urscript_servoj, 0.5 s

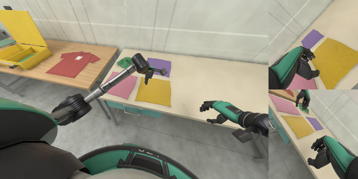R joints 88 104 -112 138 -127 28 -157, 354 -275 953, 13 6 -99, 89 44 14, 35, tips 15 22 124, 21 72 125, 4 72 125, -12 73 121, -28 75 109. L joints 39 21 -44 104 20 -83 35, 520 37 961, 3 -1 -100, -97 22 -3, 45, tips 15 -17 125, 21 -77 125, 4 -77 125, -13 -78 121, -27 -80 109. Torso joints 329. Base. Head 14 49. Camera 96 19 1379, 60 16 -78, 25 -97 -1
servoj([1.5375, 1.8087, -1.9559, 2.4081, -2.2120, 0.4903, -2.7385]) # right
rq_move(161) # right
set_thumb([0.015, 0.022, 0.124]) # right
set_index([0.021, 0.072, 0.125]) # right
set_middle([0.004, 0.072, 0.125]) # right
set_ring([-0.012, 0.073, 0.121]) # right
set_little([-0.028, 0.075, 0.109]) # right
servoj([0.6843, 0.3592, -0.7595, 1.8164, 0.3409, -1.4442, 0.6063]) # left
rq_move(135) # left
set_thumb([0.015, -0.017, 0.125]) # left
set_index([0.021, -0.077, 0.125]) # left
set_middle([0.004, -0.077, 0.125]) # left
set_ring([-0.013, -0.078, 0.121]) # left
set_little([-0.027, -0.080, 0.109]) # left
set_torso([0.329])
set_base([0.000, 0.000, 0.0000])
set_head([0.2483, 0.8487])

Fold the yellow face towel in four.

servoj([1.5373, 1.8092, -1.9556, 2.4083, -2.2111, 0.4903, -2.7394]) # right
rq_move(160) # right
set_thumb([0.014, 0.021, 0.124]) # right
set_middle([0.004, 0.073, 0.124]) # right
set_ring([-0.013, 0.072, 0.122]) # right
servoj([0.7939, 0.3482, -0.6951, 1.5769, 0.4546, -1.3570, 0.4500]) # left
